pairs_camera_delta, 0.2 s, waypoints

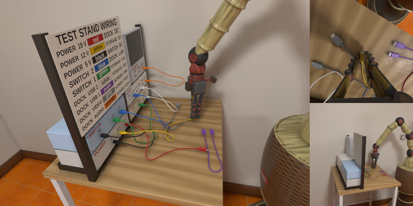R 189 50 937, 3 88 47, 23 45 -87, 18. Base. Camera 549, -10 -87 -48

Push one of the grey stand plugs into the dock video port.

position x=+0 y=+5 z=+2 rotation rx=-0.2 ry=+0.2 rz=-0.2 | base forward=+1 left=+0 turn_left=+0.0
